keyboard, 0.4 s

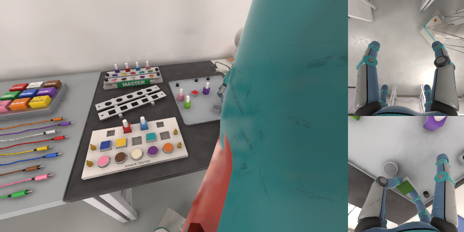R 214 330 418, 0 100 0, 99 0 15, 24, tips 0 -19 122, 81 0 120, 0 19 122, -81 0 120. L -458 -150 -327, 0 100 0, 50 0 87, 126, tips 0 73 123, 73 0 123, 0 -73 123, -73 0 123. Base. Head -60 45. Camera 376, 0 71 71, 100 0 0

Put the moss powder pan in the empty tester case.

R> a52 r10 s32 e15 x15 index -2 0 0 middle 0 0 1 ring 1 0 1
